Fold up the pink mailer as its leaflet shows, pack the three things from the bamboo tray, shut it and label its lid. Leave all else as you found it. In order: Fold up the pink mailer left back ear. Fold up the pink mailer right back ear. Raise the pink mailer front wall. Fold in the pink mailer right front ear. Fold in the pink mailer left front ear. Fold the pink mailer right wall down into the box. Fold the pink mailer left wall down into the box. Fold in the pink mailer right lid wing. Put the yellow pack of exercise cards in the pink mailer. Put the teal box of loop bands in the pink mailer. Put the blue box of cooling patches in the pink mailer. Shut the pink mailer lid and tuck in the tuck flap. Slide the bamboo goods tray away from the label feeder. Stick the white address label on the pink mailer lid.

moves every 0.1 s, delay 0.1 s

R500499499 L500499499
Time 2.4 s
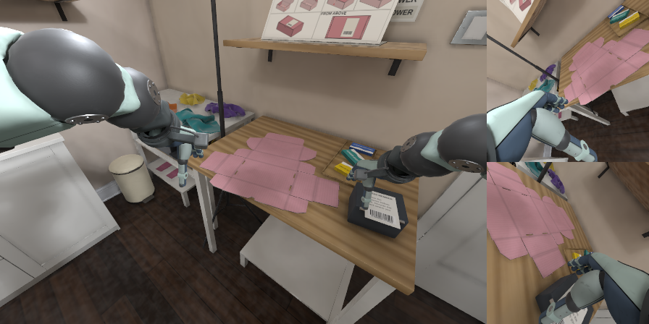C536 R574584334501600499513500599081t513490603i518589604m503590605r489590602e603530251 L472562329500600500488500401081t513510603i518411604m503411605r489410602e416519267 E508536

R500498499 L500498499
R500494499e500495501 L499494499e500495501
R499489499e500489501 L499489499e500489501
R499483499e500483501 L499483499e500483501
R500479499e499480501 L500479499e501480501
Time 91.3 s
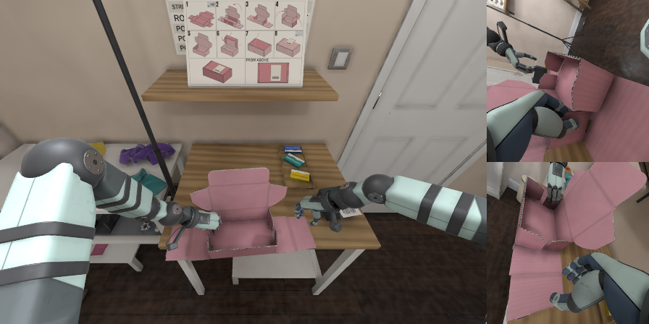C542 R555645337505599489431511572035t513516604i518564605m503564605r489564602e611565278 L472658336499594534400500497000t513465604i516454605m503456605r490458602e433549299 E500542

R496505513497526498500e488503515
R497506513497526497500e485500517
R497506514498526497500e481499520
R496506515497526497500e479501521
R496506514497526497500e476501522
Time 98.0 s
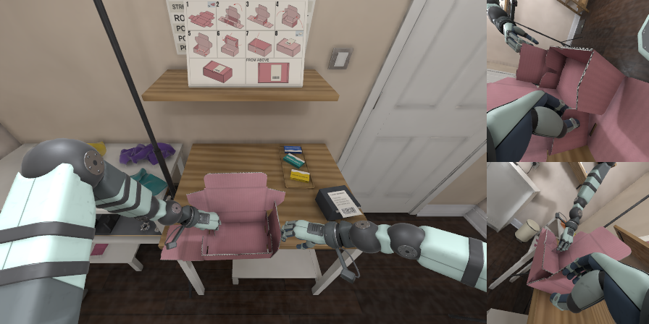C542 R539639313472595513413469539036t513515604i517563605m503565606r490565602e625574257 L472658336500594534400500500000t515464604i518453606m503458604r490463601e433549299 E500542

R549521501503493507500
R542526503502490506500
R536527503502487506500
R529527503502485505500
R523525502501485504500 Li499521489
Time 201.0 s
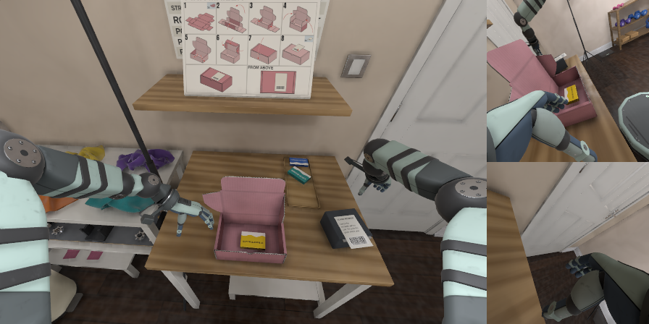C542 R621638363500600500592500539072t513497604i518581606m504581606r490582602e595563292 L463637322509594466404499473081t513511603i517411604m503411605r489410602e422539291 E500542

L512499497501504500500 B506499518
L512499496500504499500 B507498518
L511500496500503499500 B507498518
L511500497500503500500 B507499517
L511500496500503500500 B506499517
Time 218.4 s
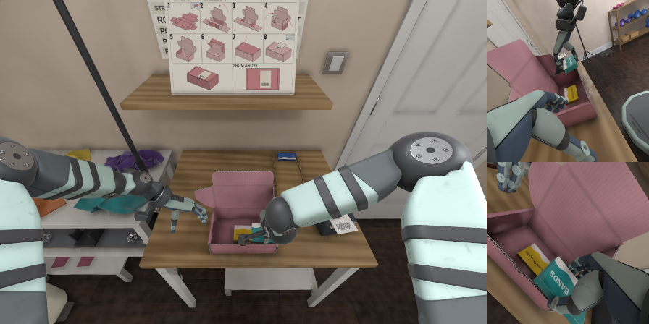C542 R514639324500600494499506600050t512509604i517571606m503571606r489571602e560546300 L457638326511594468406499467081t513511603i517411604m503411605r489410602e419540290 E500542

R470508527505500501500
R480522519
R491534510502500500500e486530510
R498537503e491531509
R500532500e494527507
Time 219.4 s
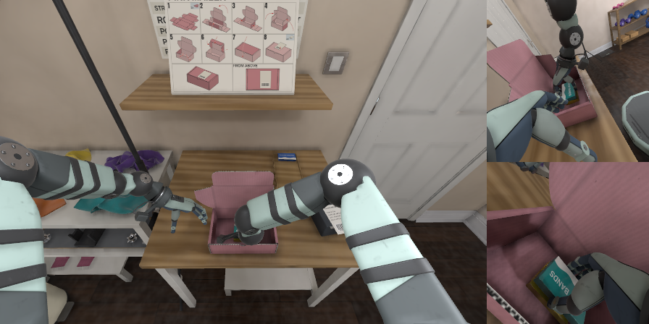C542 R502661334500600500499500600050t512509604i517571606m503571606r489571602e548564305 L457638326511594468406499467081t513511603i517411604m503411605r489410602e419540290 E500542

hold
hold
hold
R502499500
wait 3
R501500499t500516498i500491499m500495499r501497500
Rt501500500i500499500m500499500r500499500
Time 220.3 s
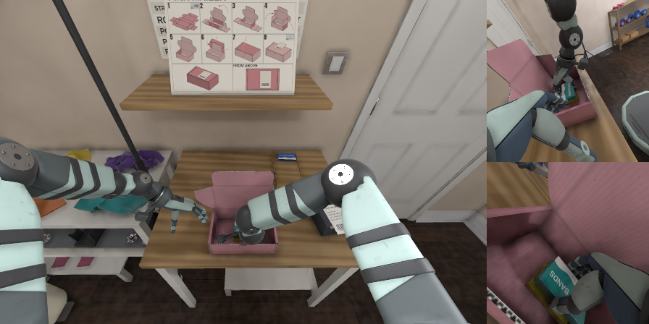C542 R503661335500600500499500600050t512509604i517571606m503571606r489571602e549564305 L457638326511594467406499467081t513511603i517411604m503411605r489410602e419540290 E500542

Rt500499500i500501500m500501500r500501500
hold
Rt500501500i500501500m500502500r500502500
Rt499500500i500501500r500502500
Rt500496500i500505500m500505500r500505500
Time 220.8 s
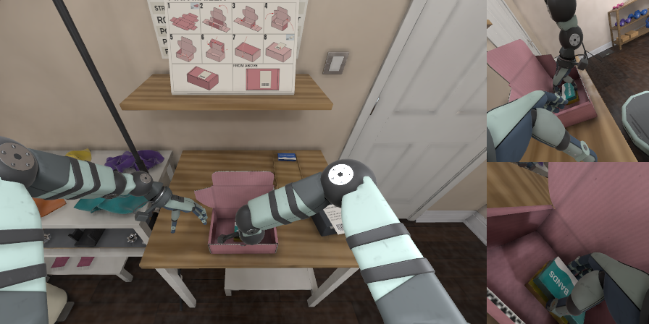C542 R503661335500600500499500600055t513506604i517573606m503573606r489572602e549564305 L457638326511594467406499467081t513511603i517411604m503411605r489410602e419540290 E500542

Rt500491500i500510500m500508500r500508500
hold
Rt500496500i500504500m500503500r501503500
R501490499
R501473498t500501500i500498500m500499500
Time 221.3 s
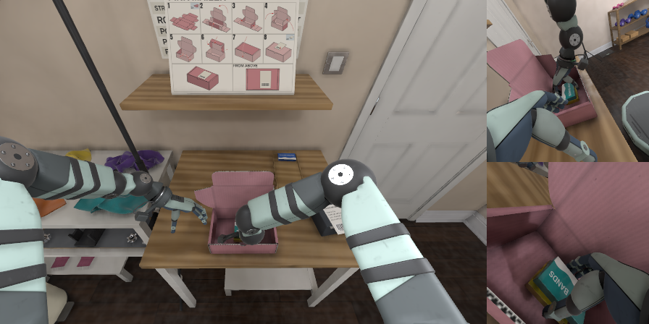C542 R503661335500600500499500600072t512498604i517583606m503581606r489580602e549563305 L457638326511594467406499467081t513511603i517411604m503411605r489410602e419540290 E500542

R500459497t500501500i500497500
R500456496
R510463489499500500500
R526477476496500500500
R538488468495500500500
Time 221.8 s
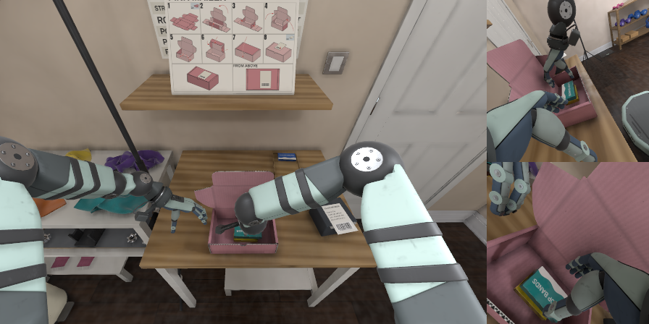C542 R506642332500600499499501600068t512499605i517580606m503580606r490580602e556548301 L457638326511594467406500467081t513511603i517411604m503411605r489410602e419541290 E500542

R544492467494500500500e543490491
R547493474494500500500e551495488
R551494484495500500500e558500484
R554496494496500500500
R555497501496500500500
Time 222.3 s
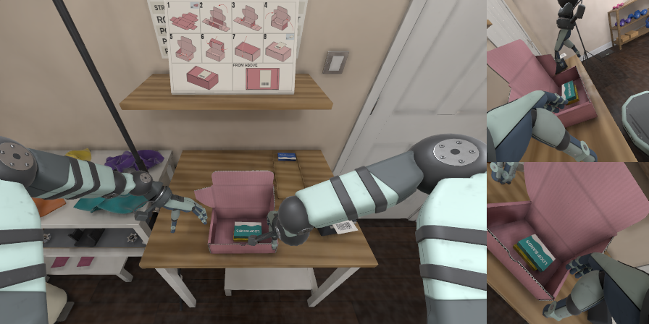C542 R527638319500600490499510600068t512499605i517580606m503580606r490580602e576545296 L457637326511594467406500467081t513511603i517411604m503411605r489410602e419540290 E500542

R554498508496500500500
R551498516497500500500
R541498528499501499500
R526498540503502499500
R513498549507502499500e498510507
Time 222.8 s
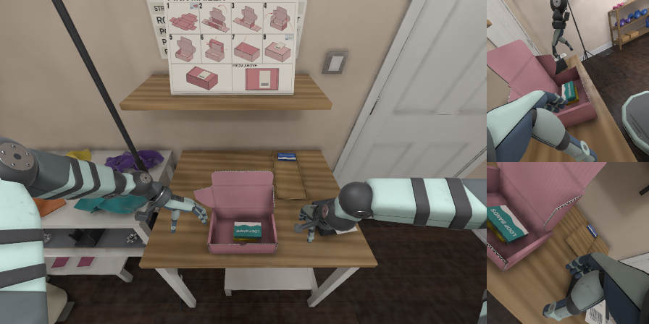C542 R552638326500599485500515599068t512499605i517580606m503580606r490580602e602550282 L457638326511594468406499467081t513511603i517411604m503411605r489410602e418541290 E500542

R507499553508502499500
R506500554508502500500
R506500553507502500500
R505502552506502500500
R503506552505501500500
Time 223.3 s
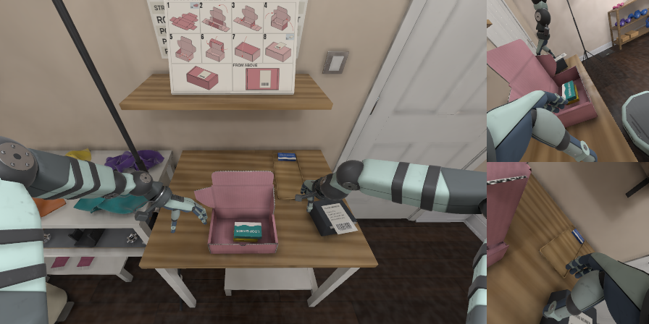C542 R558638356500600497504503600068t512499605i517580606m503580606r490580602e597555289 L457638326511594468406499467081t513511603i517411604m503411605r489410602e419540290 E500542

R502510553
R501512553
R501513551
R501514547
R501512540
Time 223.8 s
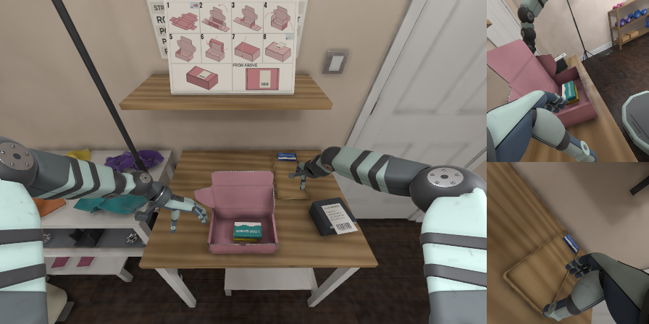C542 R559644384500600500504500600068t512499605i517580606m503580606r490580602e579565301 L457638326511594468406499467081t513511603i517411604m503411605r489410602e419540290 E500542

R499506522
hold
R500498498
hold
hold
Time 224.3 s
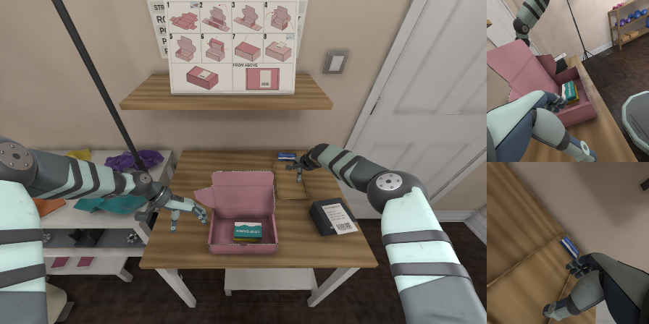C542 R559646392500600500504500600068t512499605i517580606m503580606r490580602e573570304 L457638325511594468406499467081t513511603i517411604m503411605r489410602e419540290 E500542

hold
R499501498
R499500498
hold
R500499498
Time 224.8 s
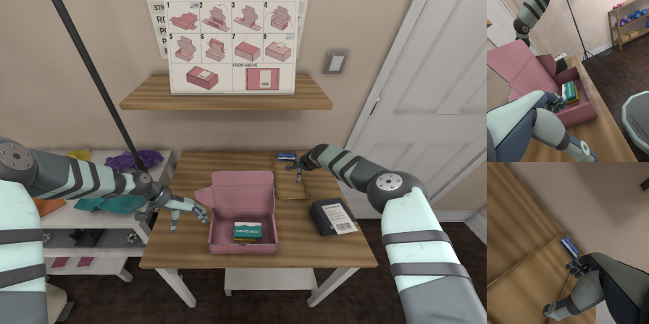C542 R559646392500600500505500600068t512499605i517580606m503580606r490580602e573570304 L457638325511594467406499467081t513511603i517411604m503411605r489410602e419540290 E500542

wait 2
R501499498
R502499497500501500500 L501499499 B500500502
R504499496 L502499499500501500500 B501499503
R505499495500501500500 L503499499 B501499505
R507499494500501500500 L504500499500501500500 B502498506
R508499493500502500500 L505500499500502500500 B502498508
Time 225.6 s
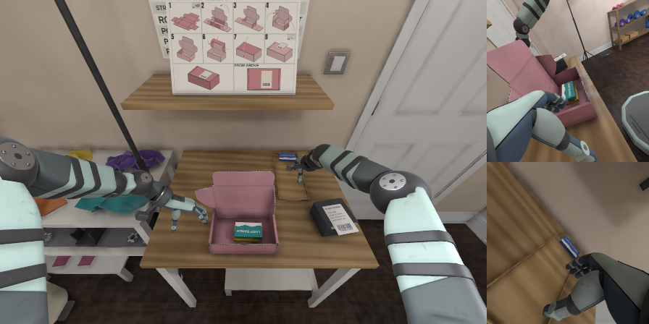C542 R561646391500600500506500600068t512499605i517580606m503580606r490580602e575569303 L458637326511594467405499467081t513511603i517411604m503411605r489410602e419540290 E500542

R510499492 L506499499 B503498509
R511500491500502500500 L506499500500502500500 B503498511
R512499490500503500500 L506499500500502500500 B503497512
R513499489500503500500 L507500500501503500500 B503497514
R515499488500503500500 L509499499501503500500 B503497515
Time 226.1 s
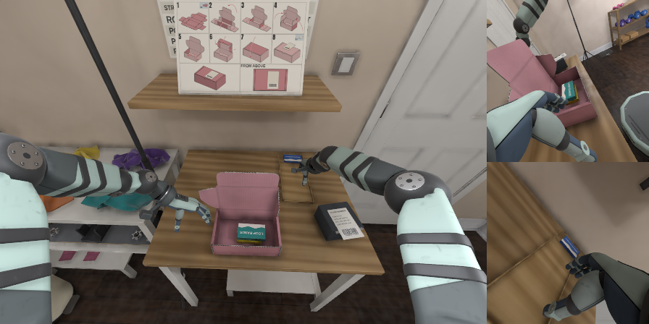C542 R566646387500600500510500599068t512499605i517580606m503580606r490580602e581567301 L461638326510594467404499471081t513511603i517411604m503411605r489410602e421541291 E500542

R516499487500503500500 L509499499500503500500 B504496516
R516499486500503500500 L509499499500503500500 B505496517
R517499485500504500500 L511500499500504500500 B505496518
R518499484500504500500 L511500499500504500500 B505496520
R518499483500504500500 L510500498500504500500 B505495521
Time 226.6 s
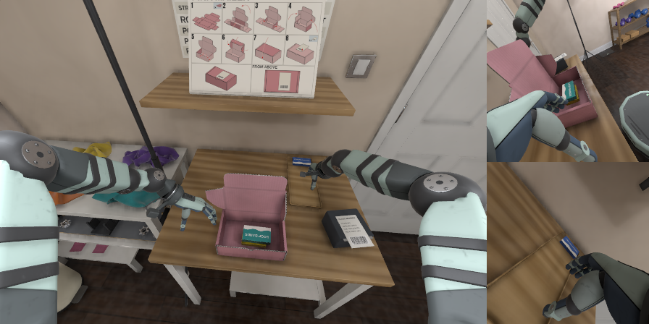C542 R573646382500600500515500599068t512499605i517580606m503580606r490580602e588564297 L465638326508594467403500476081t513511603i517411604m503411605r489410602e424541293 E500542

R519498482500504500500 L511499498500504500500 B505495522
R519500480500505500500 L512499498500505500500 B505495522
R520499480500505500500 L513499498500505500500 B506495523
R519499480500505500500 L513500497500505500500 B506494523
R520499479500505500500 L513500498500505500500 B506494524
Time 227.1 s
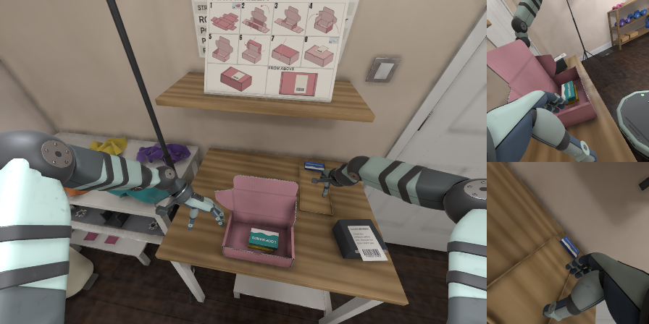C542 R584646373500600500523500597068t512499605i517580606m503580606r490580602e598562291 L471637326505594466401499484081t513511603i517411604m503411605r489410602e428542295 E500542

R520500477500505500500 L512499497500505500500 B506494525
R520499477500504500500 L513499496501505500500 B507495525
R519499476499505500500 L513499496501505500500 B507495525
R519499476499505500500 L513500497500505500500 B507494526
R518499476500505500500 L512500497500504500500 B506494526
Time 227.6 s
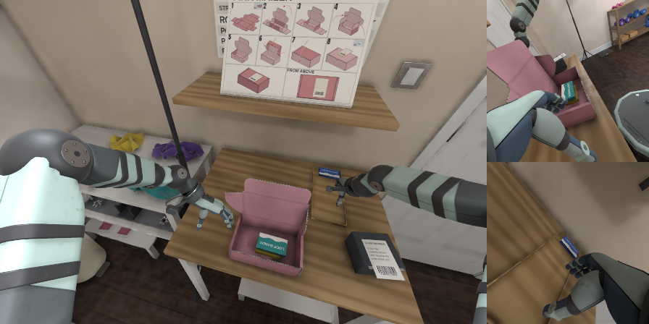C542 R594646361500600500532500595068t512499605i517580606m503580606r490580602e607560282 L478638325501594466400499494081t513511603i517411604m503411605r489410602e433543297 E500542

R519499475500505500500 L513499496500505500500 B506494526
R518499474500505500500 L513499495500505500500 B506494525
R517498474500505500500 L512500495500505499500 B507494526
R517499476500505500500 L512500495500505499500 B507495525
R516499476500505499500 L512499496500505500500 B506495525
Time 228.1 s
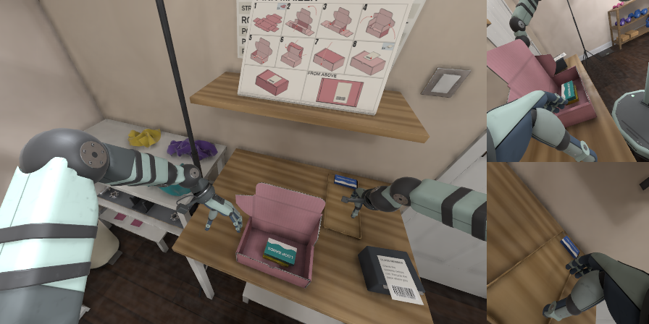C542 R604646349500600500540500592068t512499605i517580606m503580606r490580602e616561270 L485638323498594466400499502081t513511603i517411604m503411605r489410602e438544298 E500542

R515499475500505499500 L511499496500505500500 B506494524
R514498474500505500500 L511499494500505500500 B506494524
R514499475500505500500 L512499493500504500500 B506495523
R513500477500504500500 L511500494500504500500 B506495522
R511499477500504500500 L509500495500504500500 B505495522
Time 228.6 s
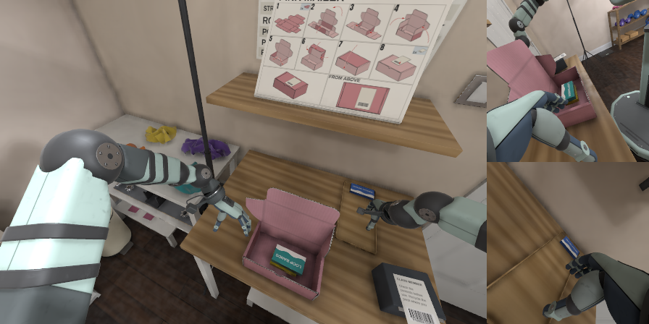C542 R612646336500600501548500588068t512499605i517580606m503580606r490580602e622565257 L491637321495594466401499511081t513511603i517411604m503411605r489410602e443545299 E500542

R510499478500504500500 L509500495500504500500 B505495521
R510499478500504500500 L509499495500504500500 B505496520
R509499479499504500500 L508499495501504499500 B505496518
R509499481499504500500 L507500495501504499500 B504496517
R507498482500503500500 L507500495500503500500 B504496517
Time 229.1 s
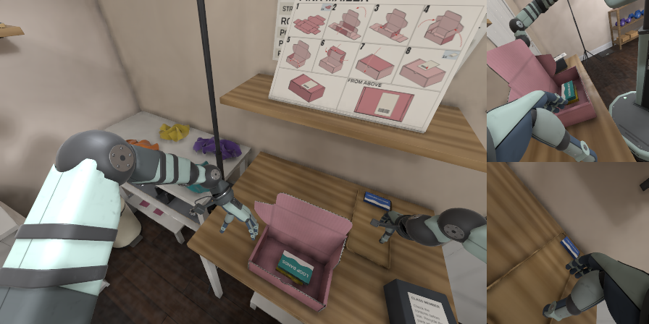C542 R618647325500600500554500584068t512499605i517580606m503580606r490580602e627573244 L496638319493594466402499518081t513511603i517411604m503411605r489410602e447545300 E500542

R507499482500503499500 L507499495500503500500 B504496516
R506499484500503499500 L506499496500502500500 B504497514
R505499486500502500500 L505499496500502500500 B503497512
R504499487500502500500 L503500496500502500500 B503498511
R503499488500502500500 L503499496500502500500 B502498510
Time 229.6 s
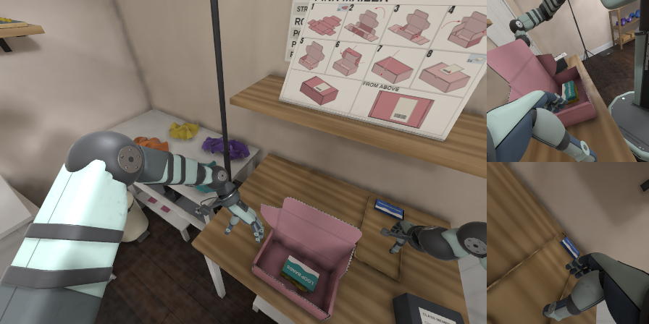C542 R622647317500600500559500581068t512499605i517580606m503580606r490580602e627587233 L500638317491594467403499524081t513511603i517411604m503411605r489410602e450546299 E500542

R503499490500502500500 L503499497500502500500 B502498508
R502499492 L502500497 B502498506
R502499493500501500500 L502500498500501500500 B501499505
R501499495 B501499504
L499499498
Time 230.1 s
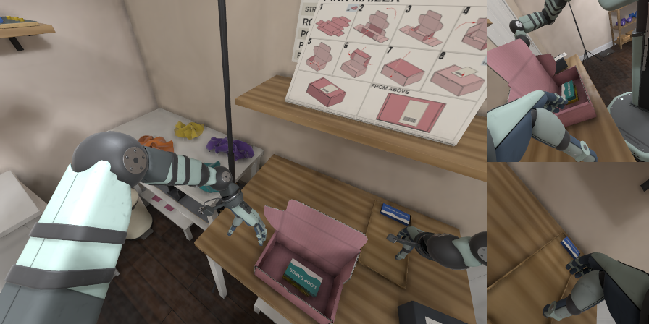C542 R624647313500600500561500579068t512499605i517580606m503580606r490580602e626590230 L502638316490594467403499526081t513511603i517411604m503411605r489410602e452546300 E500542

hold
hold
R510505514
R522511528
R529513536
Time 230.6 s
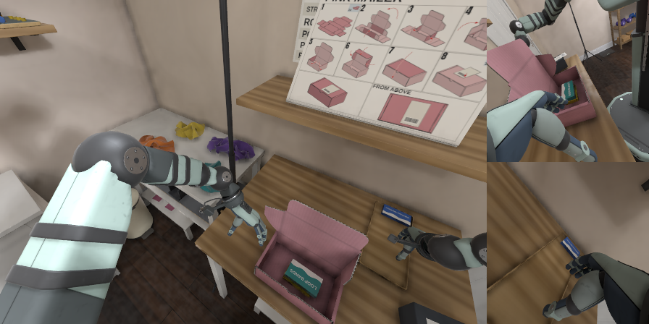C542 R625648315499600500561500579068t512499605i517580606m503580606r490580602e627589231 L502638316490594467404499526081t513511603i517411604m503411605r489410602e452546300 E500542

R530513536500501499500
R530511535
R527509534
R524506532
R521504531
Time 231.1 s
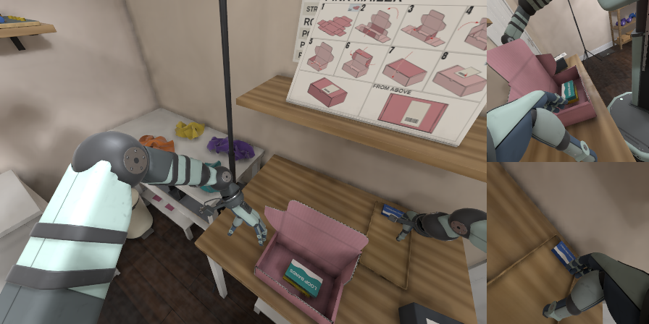C542 R641654333500600499562501579068t512499605i517580606m503580606r490580602e624568254 L502638316490594467404499526081t513511603i517411604m503411605r489410602e452546299 E500542

R520503530
R520503529
R520502528
R518502526
R510501516
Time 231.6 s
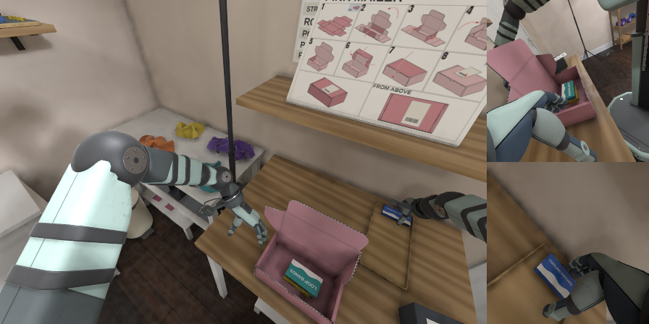C542 R652657349500600500562500579068t512499605i517580606m503580606r490580602e615570273 L502638316490594467404499526081t513511603i517411604m503411605r489410602e452546299 E500542

R503499505
hold
hold
hold
hold
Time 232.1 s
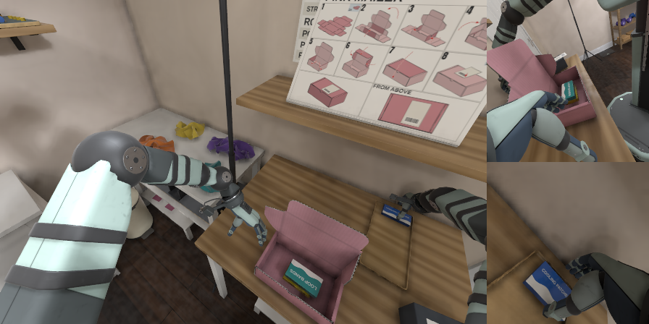C542 R655657354500600500562500578068t512499605i517580606m503580606r490580602e612574278 L502638316490594467404499526081t513511603i517411604m503411605r489410602e452546299 E500542

R498498499
hold
R498498499
hold
hold
R499504499
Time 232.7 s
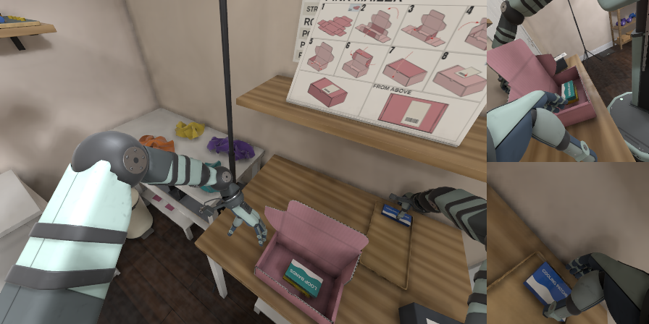C542 R655657354500600500562500578068t512499605i517580606m503580606r490580602e612573278 L502638316490594467403499526081t513511603i517411604m503411605r489410602e452546299 E500542

R499511499
R499514499
R499513500
R499508500
hold
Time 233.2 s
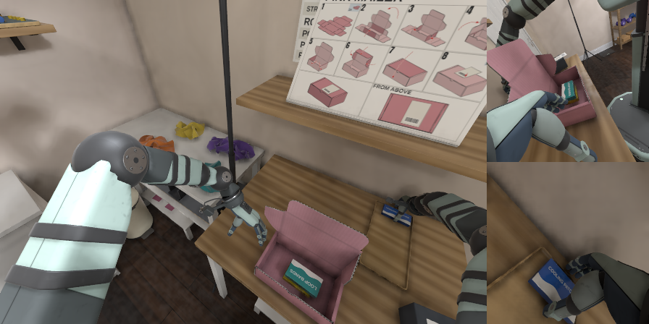C542 R655664354500600500562500578068t512499605i517580606m503580606r490580602e610579281 L502638316490594467403499526081t513511603i517411604m503411605r489410602e452546299 E500542

R499498498
hold
Rt500502500m500499500r500499500
R497498495t500505500i500497500m500495500r500495500
R495498492t500508500i500494500m500492500r500492500
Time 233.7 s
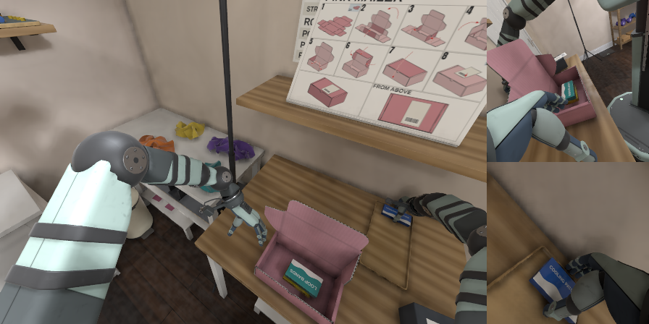C542 R655664354500600500562500578066t512501605i517579606m503579606r490579602e610578280 L502638316490594467404499526081t513511603i517411604m503411605r489410602e452546299 E500542

R494499491t500510500m500501500r500490500
R494502492t500511500i500504500r500489500
R496502495t500501500i500501500m500499500r500499500
Rt501509499i500494500m500493499r500501500
R498502498t501521497i500485500m500488499
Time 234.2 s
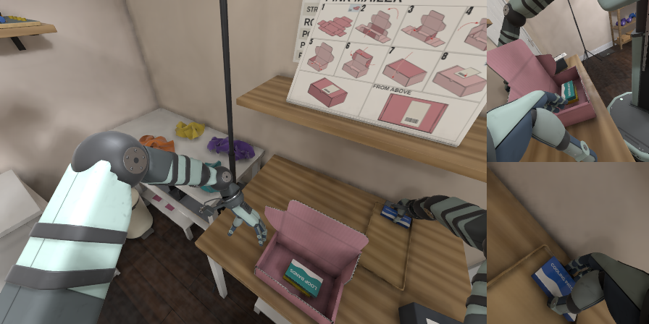C542 R653663352501600501562499578057t513509605i517577606m503580605r489570602e612576278 L502638316490594467404499526081t513511603i517411604m503411605r489410602e452546300 E500542

R498502497t502529494i500482499m500486499r500496500
Rt501524494r500494499
R498500496t503527492i500481497m501486498
R497492495t503527492i500480497r500493499
R495483492t503528492
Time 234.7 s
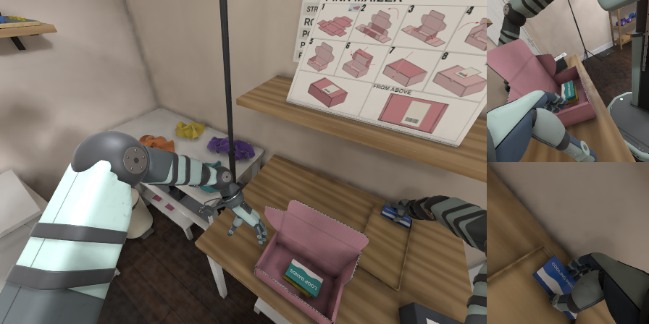C542 R653663351501600500562499579046t513514604i518572606m503573605r489571602e613576278 L502638316490594467404499526081t513511603i517411604m503411605r489410602e452546299 E500542

R489478485i499482498m500490499r500493500e513483478
R483480475e517483469
R478484469
R476487467
R476485467
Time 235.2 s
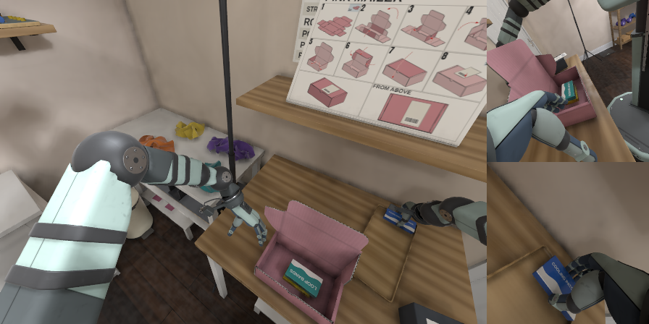C542 R645655341501600500562499579046t514513605i517571605m503572605r489569602e620568265 L502638316490594467404499526081t513511603i517411604m503411605r489410602e452546299 E500542

R475479468
R474471471
R475465473t500530491r501494499
R475462475
R477464476
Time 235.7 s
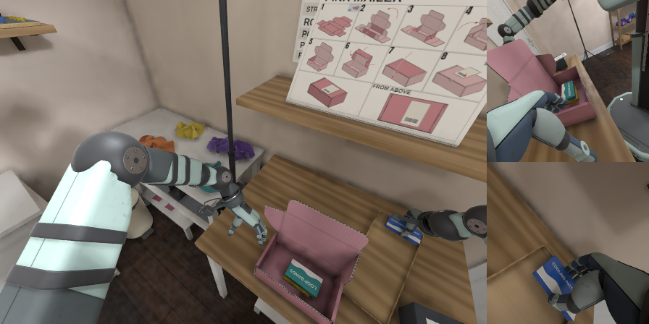C542 R633642326500600501562499579046t514513605i517571605m503572605r489569602e627574243 L502638316490594467404499526081t513511603i517411604m503411605r489410602e452546300 E500542

R486476484
hold
hold
R500499498
hold
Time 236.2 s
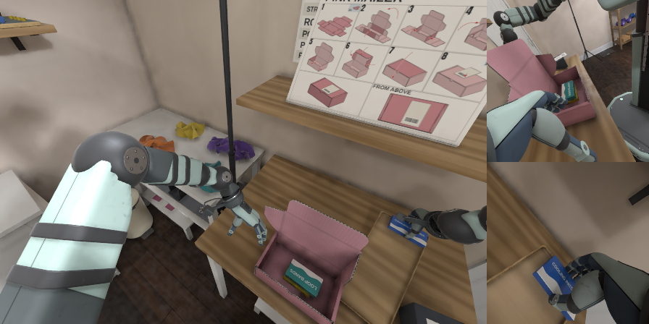C542 R628635321500600500562500579045t513513604i517572605m503571605r490569602e627581238 L502638316490594467403499526081t513511603i517411604m503411605r489410602e452546300 E500542

hold
hold
hold
hold
hold
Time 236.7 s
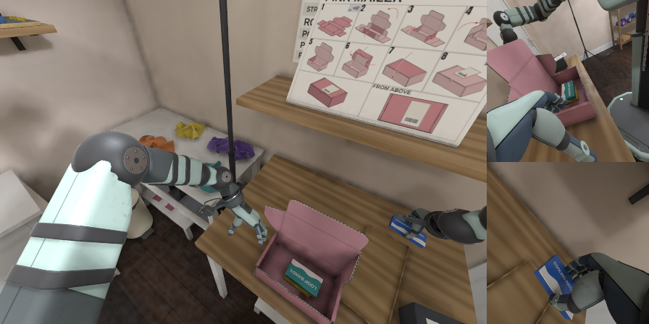C542 R628635321500600500562500579045t513513604i517572605m503571606r490567601e627581238 L502638316490594467404499526081t513511603i517411604m503411605r489410602e452546300 E500542

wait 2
L498499499 B499500499
L498499500500499500500 B499501497
L497499501 B498502495
L496500502500499500500 B497502494
L495500503500498500500 B496502493
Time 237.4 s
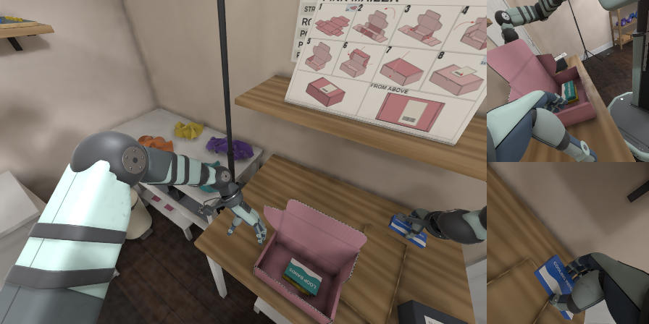C542 R628635321500600500562500579045t513513604i517572605m503571606r490567601e627581238 L501638317490594467403499525081t513511603i517411604m503411605r489410602e451546300 E500542

L495499503 B496503491
L495499504500498500500 B495503489
L493500505500497500500 B494504488
L492500505500497500500 B493504487
L492499505501497499500 B493505485
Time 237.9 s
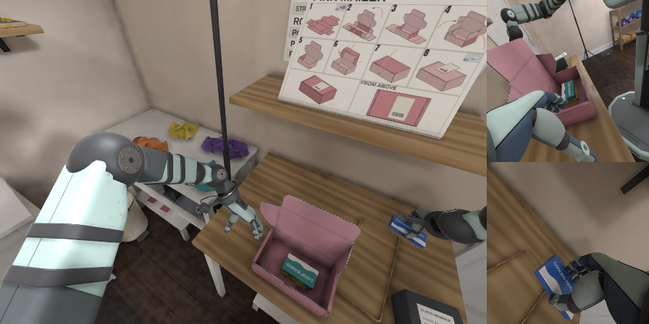C542 R628635321500600500562500579045t513513604i517572605m503571606r490567601e627581239 L499638319492594466402499521081t513511603i517411604m503411605r489410602e449547300 E500542

Rt500529492m501490498r500496500 L492499506500497499500 B492505483
L492499507500496500500 B492505482
L490500507500496500500 B491506482
L490499507500496500500 B491506481
L489499508500496500500 B490506479
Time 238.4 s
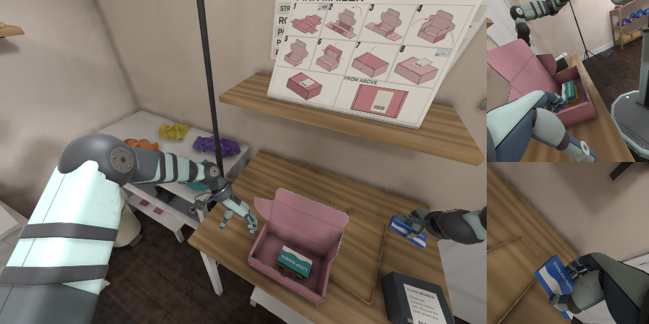C542 R628635321500600500562500579046t513513604i517572605m503571605r490567602e627581239 L495638323494594466401499515081t513511603i517411604m503411605r489410602e445547300 E500542

L488499508500496500500 B490507478
L488500508501496500500 B489507478
L487500508501495500500 B489507477
L486499509500495500500 B489507476
L487499508500495500500 B489508475
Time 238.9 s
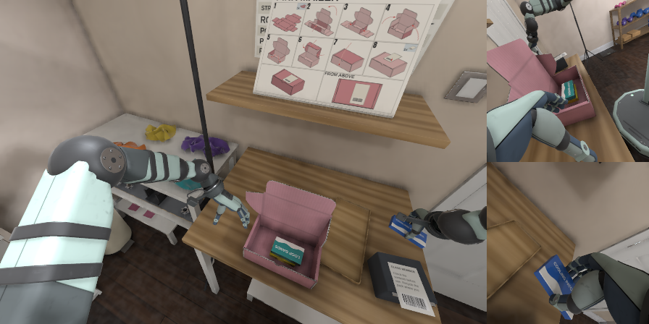C542 R628635321500600500562500579046t513513604i517572605m503571605r490567602e628581239 L489638328497594466400499507081t513511603i517411604m503411605r489410602e441548301 E500542

L486500508500495500500 B488508475
L486500508500495500500 B488508475
L485499508500494500500 B488508475
L485499508500494500500 B488508475
L485499508500495500500 B488508474
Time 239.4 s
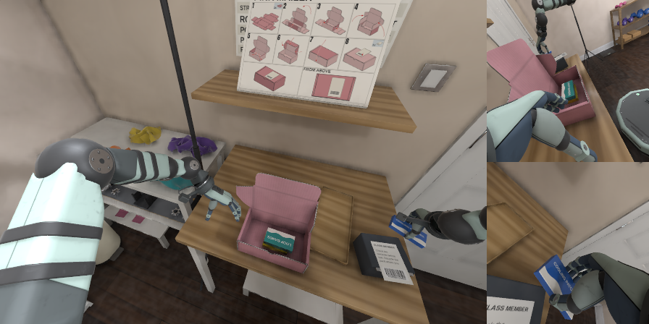C542 R628635321500600500562500579046t513513604i517572605m503571605r490567602e627581238 L482638334501594465400499496081t513511603i517411604m503411605r489410602e435550300 E500542

L484500507500495500500 B488508474
L485500507500495500500 B488508474
L485499506500495500500 B488508475
L485499506500495500500 B488508475
L484499506501495500500 B488508476
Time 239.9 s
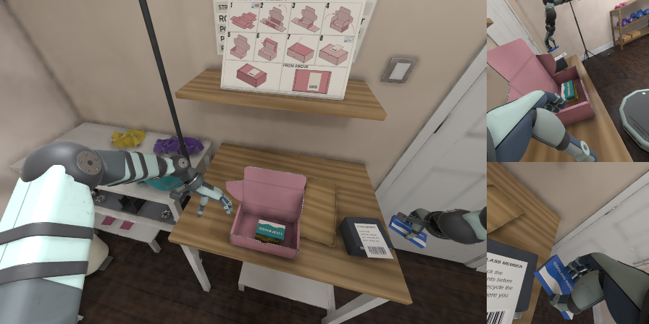C542 R628635321500600500562500579046t513513604i517572605m503571605r490567602e627581238 L474638338504594465401499487081t513511603i517411604m503411605r489410602e430551300 E500542

L485500506501495500500 B488508476
L485499505500495500500 B489507476
L486499504500495500500 B490507477
L486500504500495500500 B490507478
L487500504500496500500 B490507479
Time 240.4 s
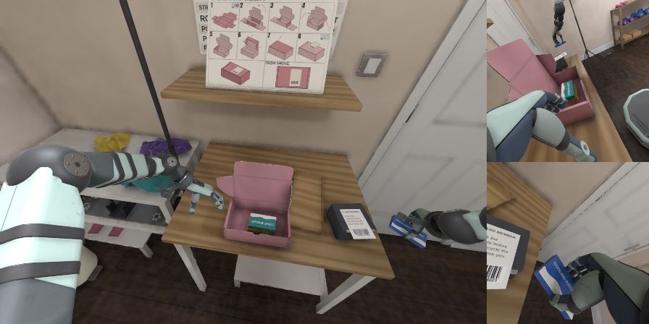C542 R628635321500600500562500579046t513513604i517572605m503571605r490567602e627581238 L467638341507594466402499478081t513511603i517411604m503411605r489410602e425551299 E500542

L486500503500496500500 B490506480
L487499503500496500500 B491506481
L488499503500496500500 B492505482
Rt502529492r500496500 L490499502500497500500 B492505484
L490500502500497500500 B492505485
